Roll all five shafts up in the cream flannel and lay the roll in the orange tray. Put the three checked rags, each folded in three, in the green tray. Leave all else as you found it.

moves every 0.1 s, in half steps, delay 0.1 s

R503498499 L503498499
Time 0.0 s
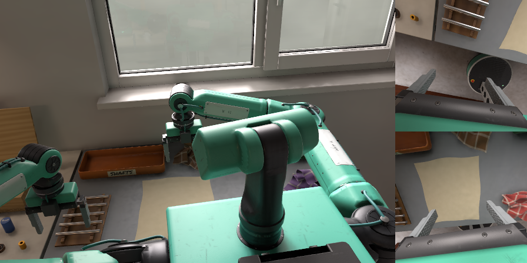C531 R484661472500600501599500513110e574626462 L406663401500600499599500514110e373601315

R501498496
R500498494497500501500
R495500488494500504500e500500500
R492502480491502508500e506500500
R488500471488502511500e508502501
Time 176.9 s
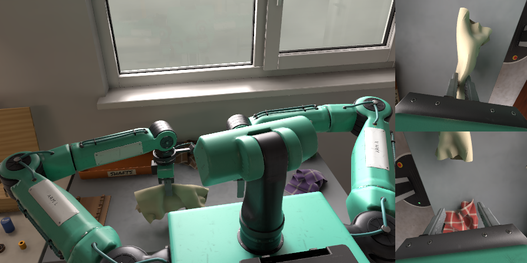C531 R526679453500600499495501600071e618620455 L468682453500600499506499400014e386626411

R516492501500500500497 L491480510
R516494501 L490482512
R515496500 L490484512e501492498
R513496500 L488484513e501492498
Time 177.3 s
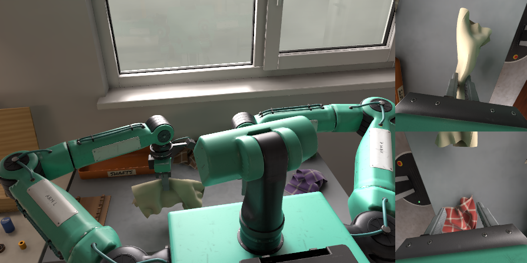C531 R529678454500600499495501600068e621620453 L466679456500600499506499400014e386625411

R513496498500500500496 L485484514e499496497
R513496498 L484484516e502496501
R513496500 L484486518
R511496499 L481486519500498500500
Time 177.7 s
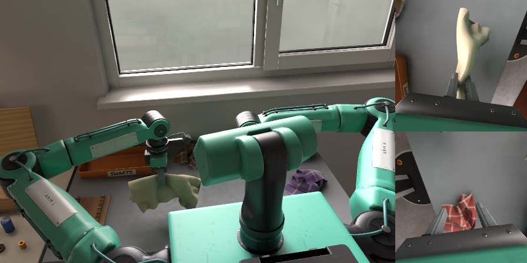C531 R531677454500600499495501600064e624620452 L463677460500600499506499400014e385624410

R509498499502500501496 L481488519
R506498500 L485490514
R504498499500500500500 L489492509
L494492504
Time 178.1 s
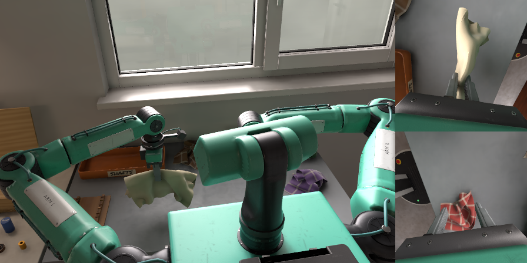C531 R533677454499600500495500600060e626620451 L459676464501600499506499400014e384624409

hold
hold
hold
hold
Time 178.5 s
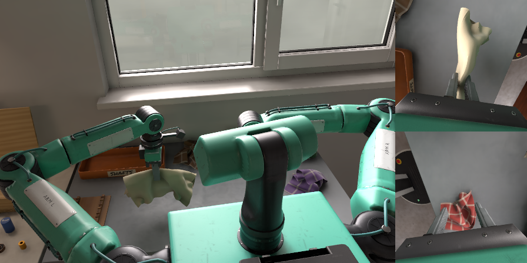C531 R533677454500600500494500600060e626620451 L459676464500600499506499400014e384624409

hold
hold
hold
hold
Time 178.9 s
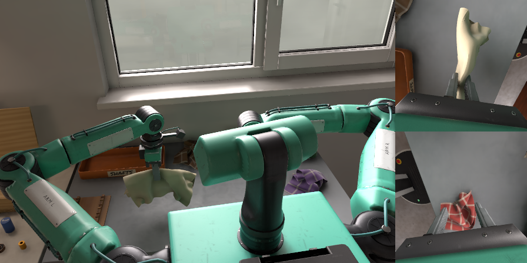C531 R533677454500600500494500600060e626620451 L459676464500600499506499400014e384624409

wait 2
L492492504502500501500
L484490510
L474486515504498501500
L469484519506498502500
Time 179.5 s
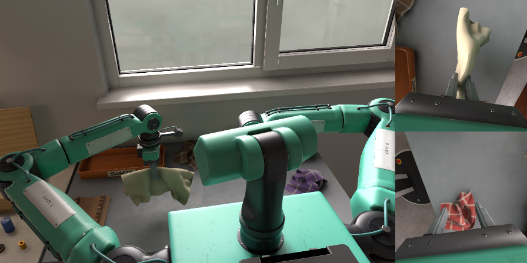C531 R533677454500600500494500600060e626620451 L456675466500600500507500400014e384624408

L467484523506500502500
L467486523506500502500
L467486523
L467484523506498502500e494498492
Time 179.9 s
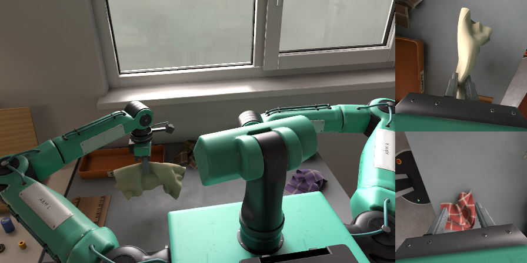C531 R533677454500600500494500600060e626620451 L449673471499600504507504400014e382625406

L469484526506498500500e497496495
L471486524506500500500e499498497
L472488527506500502500e500498500
L472488527506500502500e500500500
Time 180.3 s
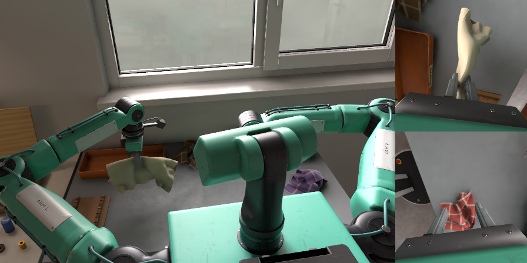C531 R533677454500600500494500600060e626620451 L442671478499600508508508401014e381624404

L474488528506500502500e503498503
L474488528506500502500
L476488528506500500500
L476490530508500501500
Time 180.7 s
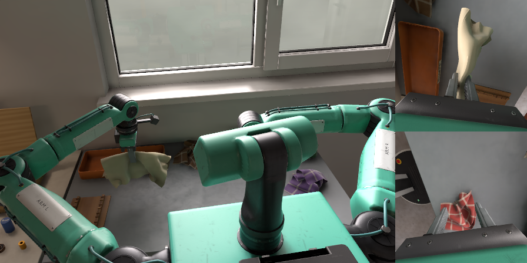C531 R533677454500600500494500600060e626620451 L436670484498599512508512401014e381624404

L478490531508498502500
L478490531506498502500
L482492530506500502500
L481494532508502502500
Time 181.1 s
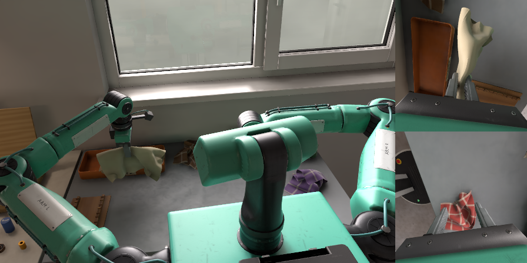C531 R533677454500600500494500600060e626620451 L430669492498599516508516402014e381625405

L481492534508500501500
L480492536508500501500
L480492538508500502500e512498514
L480494538508500502500e513496517
